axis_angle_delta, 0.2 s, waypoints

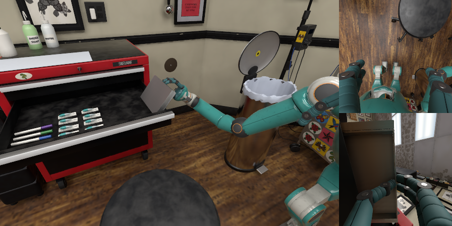R 502 -712 747, 78 1 62, -62 0 78, 0, tips 0 -7 143, 12 8 147, -12 7 146. L 433 -75 885, 0 0 -100, 0 -100 0, 126, tips 0 75 145, 12 -74 147, -12 -74 147. Camera 834 -2 1105, -37 -74 -56, -90 44 2

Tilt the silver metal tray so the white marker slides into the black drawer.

right position: -0.1 0.0 -0.1; rotation: -0.23 0.93 0.29 0.2; thumb: 0.0 2.1 -1.3; index: 0.0 -1.8 -0.9; middle: 0.0 -1.8 -0.8
left position: 0.0 0.0 0.0
